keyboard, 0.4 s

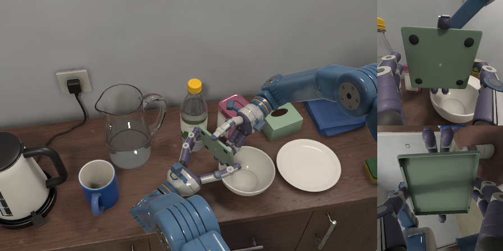R 82 888 664, -71 23 -67, 16 97 16, 109, tips 0 -63 146, 12 63 147, -12 63 147. L 70 892 656, 72 -21 66, 68 0 -73, 126, tips 0 75 145, 12 -74 147, -12 -74 147. Camera 1074, 0 77 64, 100 0 0

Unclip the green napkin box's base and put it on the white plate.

R> d12 r2 w9 l1 x15
